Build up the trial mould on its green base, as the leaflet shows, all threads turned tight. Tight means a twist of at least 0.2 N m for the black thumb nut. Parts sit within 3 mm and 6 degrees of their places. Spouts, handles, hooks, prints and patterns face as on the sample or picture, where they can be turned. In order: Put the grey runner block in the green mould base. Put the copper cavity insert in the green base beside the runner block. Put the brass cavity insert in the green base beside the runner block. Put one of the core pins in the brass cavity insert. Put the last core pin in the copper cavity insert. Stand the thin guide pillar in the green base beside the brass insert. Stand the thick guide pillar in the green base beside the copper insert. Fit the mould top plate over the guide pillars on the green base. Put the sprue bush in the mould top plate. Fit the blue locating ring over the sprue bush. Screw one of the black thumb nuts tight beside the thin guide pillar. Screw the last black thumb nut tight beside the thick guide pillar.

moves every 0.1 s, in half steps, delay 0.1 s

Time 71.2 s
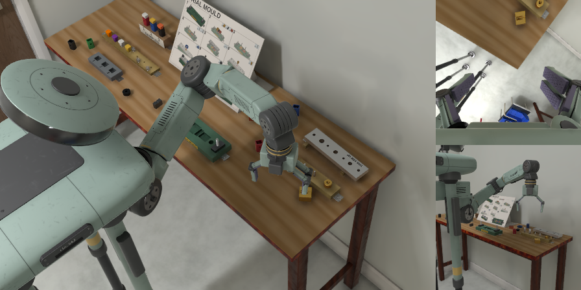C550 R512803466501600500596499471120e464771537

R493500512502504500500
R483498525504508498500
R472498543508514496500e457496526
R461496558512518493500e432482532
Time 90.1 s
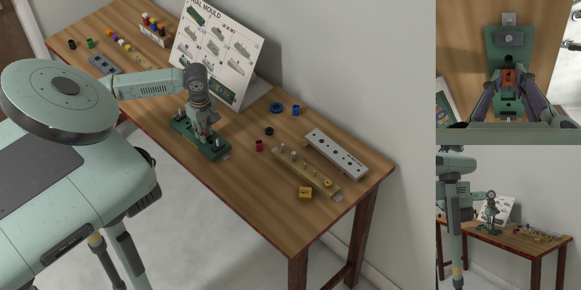C550 R457850555500600500425499434026e368794544

R500506500
hold
hold
R500500500
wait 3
R500500500500500500510
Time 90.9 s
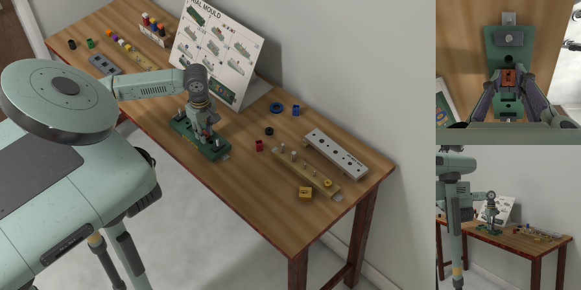C550 R457850555500600500425500434026e368795544

R500500500500500500509
hold
hold
hold
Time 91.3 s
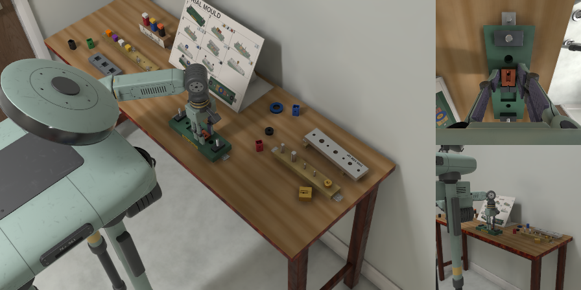C550 R457850555500600500425500434035e368795544

hold
R500488500500500500516
R502472500
R506452494500496498500
R513440485498492494500
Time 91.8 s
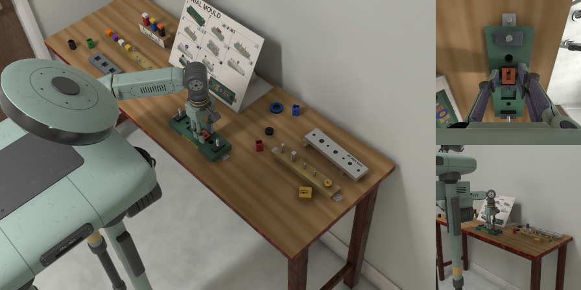C550 R457848555500600500425500434039e368793544

R531442472496486492500
R546456458495484490500
R567474440495480488500
R578488428495478486500
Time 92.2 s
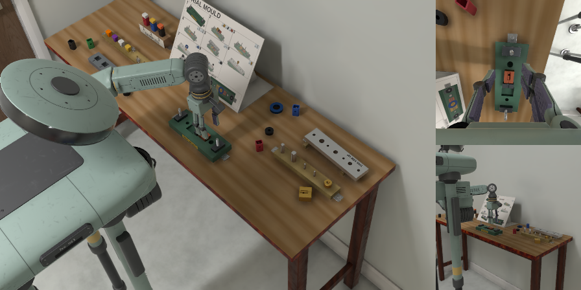C550 R463836549505600498431502428051e371788545

R586496419495476486500
R586500419495476486500
R588500417495476484500
R588500417497476484500
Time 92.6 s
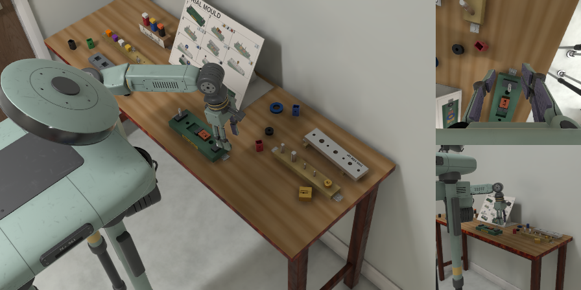C550 R480835534515599497444506417051e383785550

R588500419497476484500
R588500419499476482500
R588500421499476482500
R588500421499476484500
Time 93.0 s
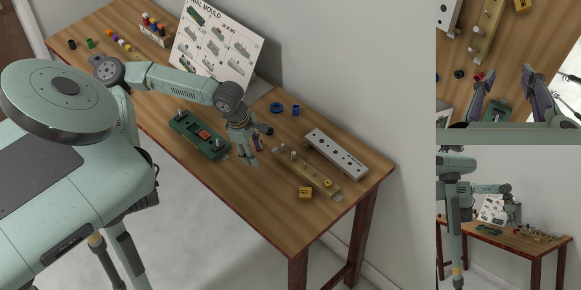C550 R499835517526597499461510409051e400779553

R586502421501476484500e614486500
R582506426501476484500e618506498
R569516436501480486500e604508493
R554524453501484488500
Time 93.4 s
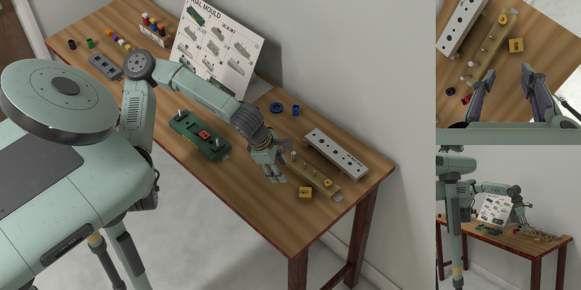C550 R516835500536593505478513403051e424775553

R535528470502488492500
R515526489502494494500
R504516498
hold
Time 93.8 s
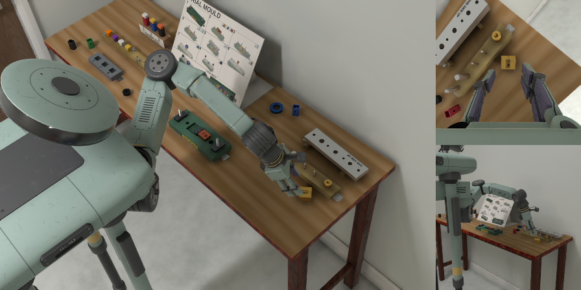C550 R524840493540591510488516402051e436775551

R500500500500500500500
hold
hold
R506504504498500508500
R512510505495500516500
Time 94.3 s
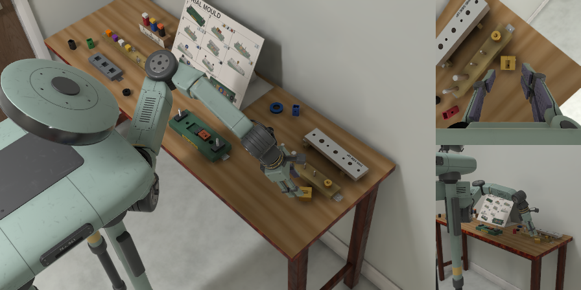C550 R524841493541591510488516402051e436776551

R520516505493500526500
R524522505492500534500
R526528505490500541500
R524534505490500541500
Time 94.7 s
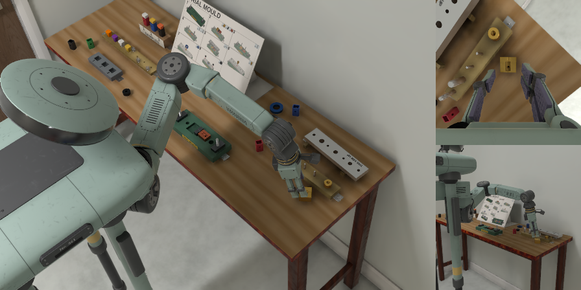C550 R528844494524597506486509401051e445777549

R516534503494500530500
R506532502497498520500
R502526502499498510500
R500520500
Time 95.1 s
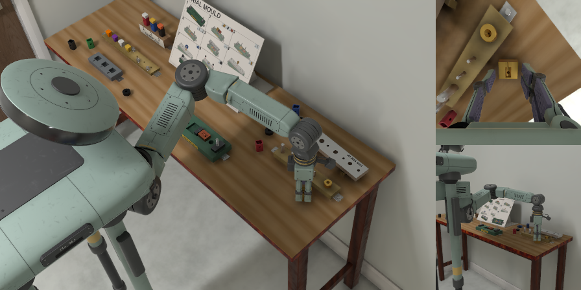C550 R531852495500600500486500401051e456782546

R500512500
hold
hold
R500500500500500498460
R500500500500500500460
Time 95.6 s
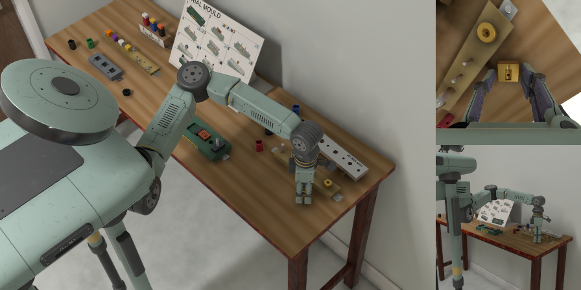C550 R532854495499600500486500401051e457783546

R500500500500500500460
R500500500500500500460
R500500500500500500461
hold
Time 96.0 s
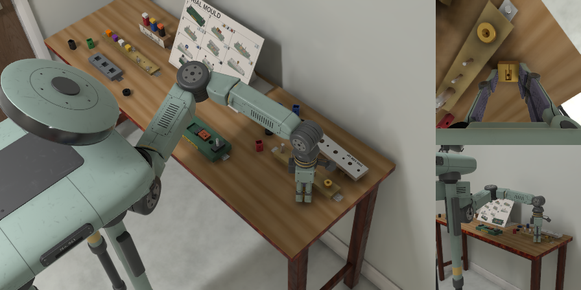C550 R532854495500600500486500401038e457783546

hold
hold
hold
hold
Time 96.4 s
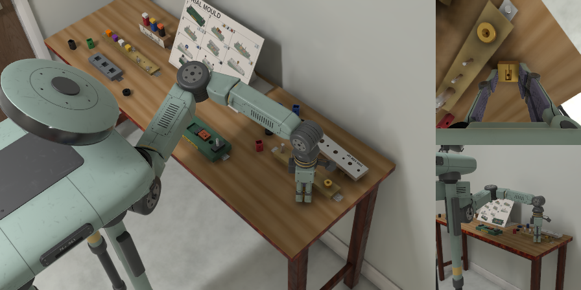C550 R532854495500600500486500401038e457783546

R498484502500502500500
R496466504500504500500
R485452513500506500500
R469448526500510500500
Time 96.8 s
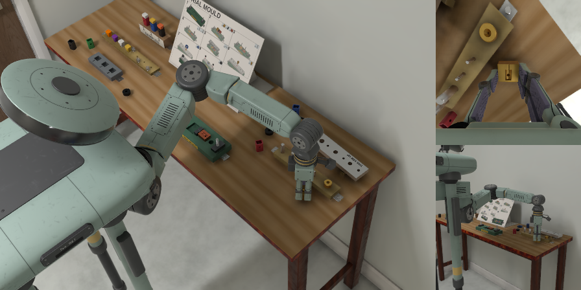C550 R531852495500600500485500401038e456782546

R446456545500516500500
R427468562500518500500
R416478572500520500500
R408478579500520500500
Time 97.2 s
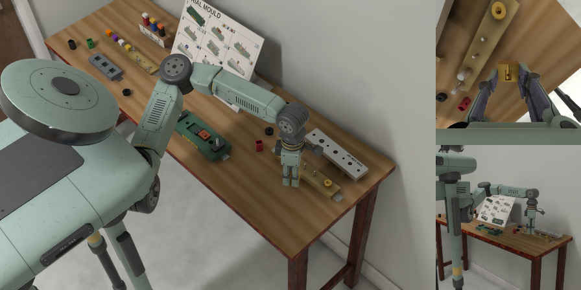C550 R523843502500600500476500403038e443778550

R406480579500522502500
R408480579500522502500
R406480581500522502500
R408480579500520500500
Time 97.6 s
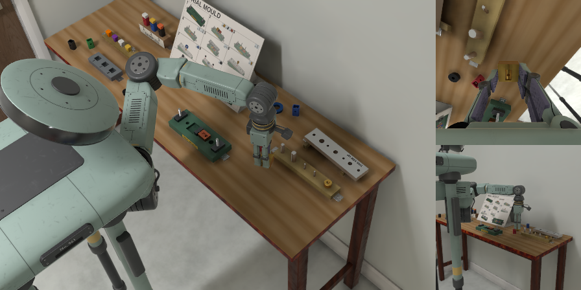C550 R504839518500600500461500408038e418779555

R406482581500522500500
R408486579500522502500e393526486
R406488581500522502500e399534481
R406494581500520502500e405532475
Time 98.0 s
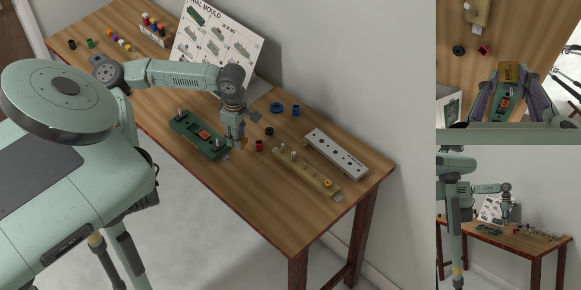C550 R482835537501600500446500416038e393783553

R406502581502520500500e406518465
R406512581502522500500e410496455
R412522577500522500500e424504458
R416532574500520502500
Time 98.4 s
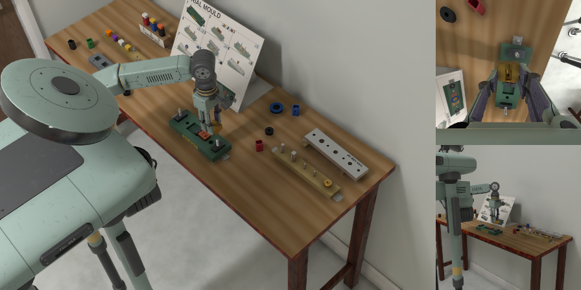C550 R463835554501600500434501425038e373788546

R431538560500516502500
R446538545502512502500
R471534526502506500500
R492528508
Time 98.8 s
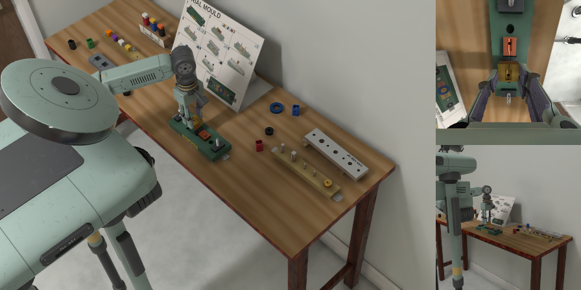C550 R448842566500600500425500434038e362793540

R502516500
hold
hold
R500498500
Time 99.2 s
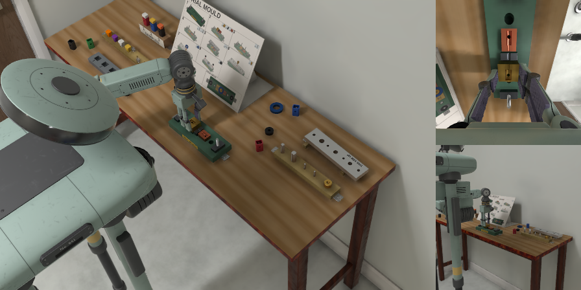C550 R447847567500600500424500434038e361795539

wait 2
R500500500
hold
R498504500498500500500
R498506500
R500508500
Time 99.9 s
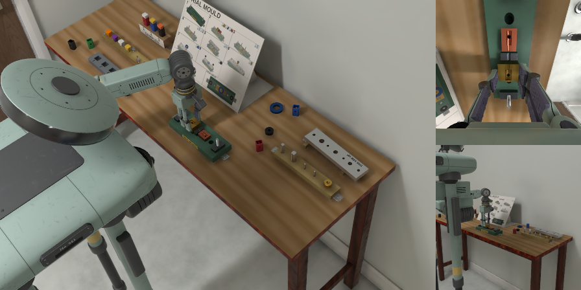C550 R446847568500600500424500434038e361796539

R500508500
R500508498
R500512500
R500508500
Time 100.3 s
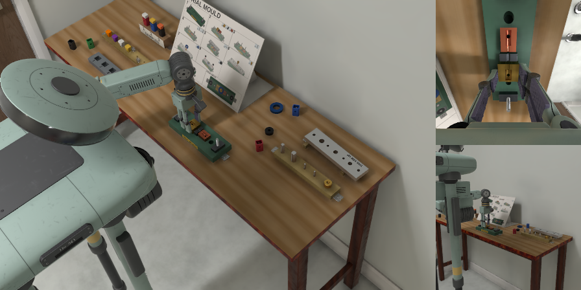C550 R446849567500600500425500434038e361797539

R500506500
R500506500
hold
R500504500500500500500
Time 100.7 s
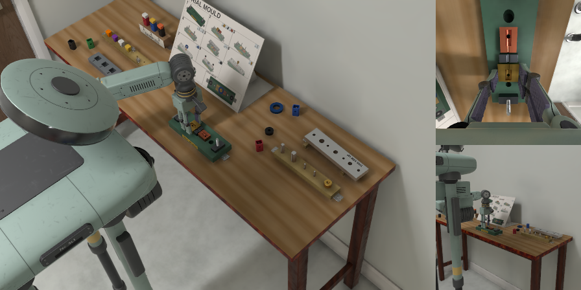C550 R446850567500600500425500434038e361797540

hold
hold
R500498500
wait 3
R500500500500500500510
R500500500500500500509
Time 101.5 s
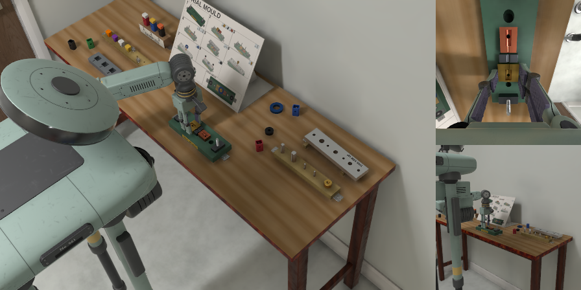C550 R446850567500600500425500434038e361797540

hold
hold
hold
hold
R500488500
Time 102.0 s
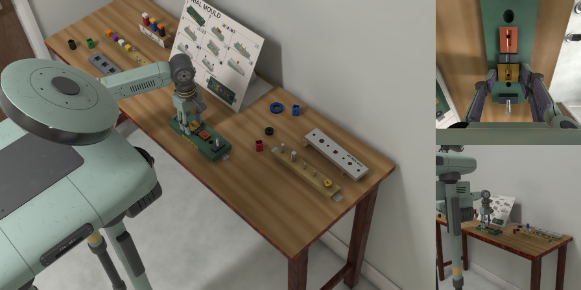C550 R446850567500600500425500434047e361797540

R502472500
R508452496502500498500
R515438489502500496500
R535442476504500492500
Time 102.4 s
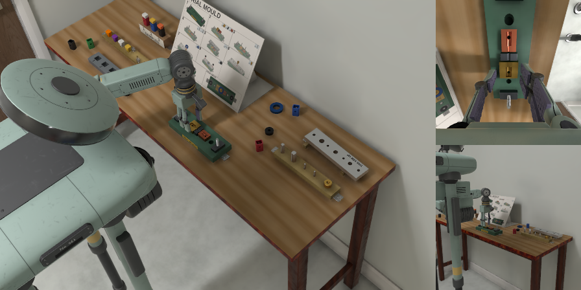C550 R447847567500600500425500434047e361795540

R554456465503500490500
R576476452503500488500
R591490441505500488500
R597498437505500488500
